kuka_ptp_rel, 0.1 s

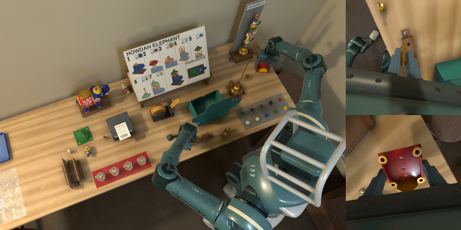R joints 76 75 -119 54 -63 55 -153, 353 -656 827, 1 2 -100, -83 -55 -2, 73. L joints 89 8 -122 88 89 -57 112, 421 7 851, 1 0 -100, 51 -86 1, 12. Torso joints 461. Base. Camera 232 409 2325, 21 -31 -93, -79 -61 2

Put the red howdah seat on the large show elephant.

R: PTP_REL {A1 4.01, A2 2.55, A3 1.14, A4 4.03, A5 -4.37, A6 3.62, A7 5.42}
R: GRIP(64.0)
L: PTP_REL {A1 1.95, A2 3.29, A3 0.03, A4 4.13, A5 -0.29, A6 -0.51, A7 0.39}
L: GRIP(6.0)
